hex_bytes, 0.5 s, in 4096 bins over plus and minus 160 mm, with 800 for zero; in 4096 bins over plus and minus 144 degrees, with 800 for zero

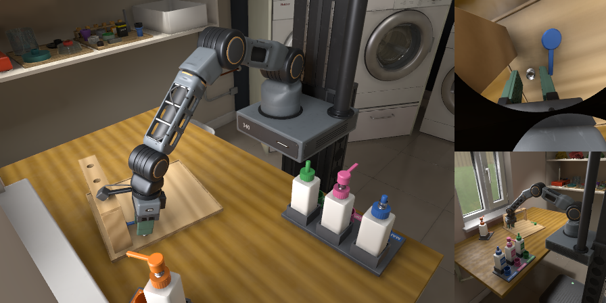R -251 603 591, -24 97 -10, -37 0 93, 33. Base. Camera 647, -3 55 84, 100 5 0

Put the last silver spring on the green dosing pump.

7D27FE8A0800800800B62800800800
